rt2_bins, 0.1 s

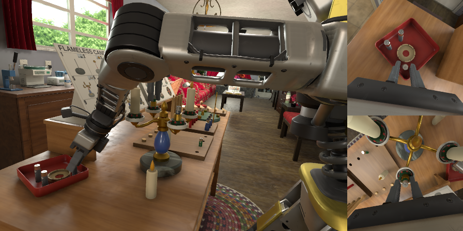R 504 -82 225, 0 0 -100, 26 97 0, 26. L 621 170 50, 47 17 -87, 34 -94 0, 26. Base. Camera 186 566 340, 34 -91 -24, -93 -36 7

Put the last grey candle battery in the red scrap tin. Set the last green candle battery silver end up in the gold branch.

0 128 128 133 128 128 128 195 128 128 133 128 128 128 195 128 128 128
